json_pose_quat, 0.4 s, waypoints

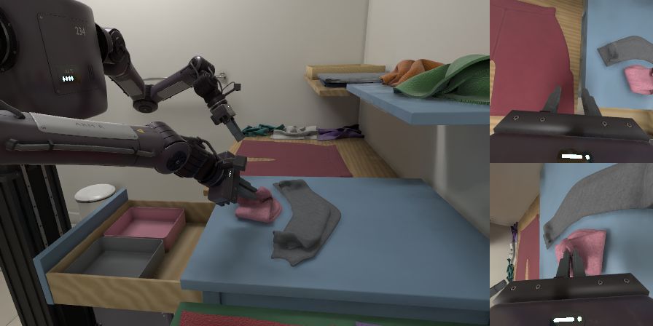R 534 -6 200, 53 56 -63, 0 -75 -67, 5. L 459 316 259, 54 -11 -83, 0 -99 14, 40. Base. Camera 621 -658 510, -14 93 -33, 99 14 -4
{"right": {"position": [0.534, -0.006, 0.200], "rotation": [0.342, -0.898, 0.097, -0.260], "gripper": 0.005}, "left": {"position": [0.459, 0.316, 0.259], "rotation": [0.065, 0.957, 0.018, 0.282], "gripper": 0.040}, "base": [0.000, 0.000, 0.000]}

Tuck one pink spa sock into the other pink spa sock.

{"right": {"position": [0.536, -0.018, 0.195], "rotation": [0.343, -0.897, 0.098, -0.260]}, "left": {"position": [0.458, 0.316, 0.259]}}
